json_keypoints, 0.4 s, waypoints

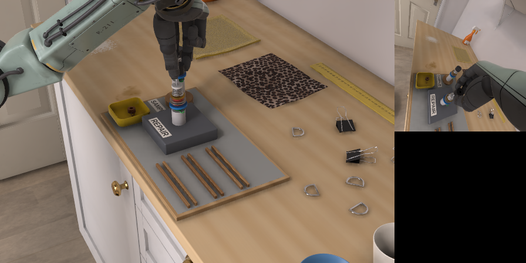R 549 18 1059, 0 0 -100, 43 90 0, 14, tips 21 41 148, 30 76 149, 8 74 149, -14 51 67. Camera 369 -949 1582, 18 81 -56, 97 -23 -2
{"arm": {"points": [549.1, 18.7, 1178.7, 541.5, 2.7, 1058.8, 556.3, 33.6, 1058.6], "thumb": [20.5, 41.3, 147.6], "index": [30.5, 75.6, 149.4], "middle": [7.6, 74.0, 149.2], "ring": [-13.5, 51.4, 67.4]}}

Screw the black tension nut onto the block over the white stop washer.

{"arm": {"points": [547.9, 21.2, 1168.7, 544.1, 12.0, 1048.7, 552.6, 30.1, 1048.7], "thumb": [19.6, 55.4, 143.5], "index": [29.3, 68.9, 147.0], "middle": [7.3, 66.6, 146.1], "ring": [-13.5, 51.4, 67.3]}}
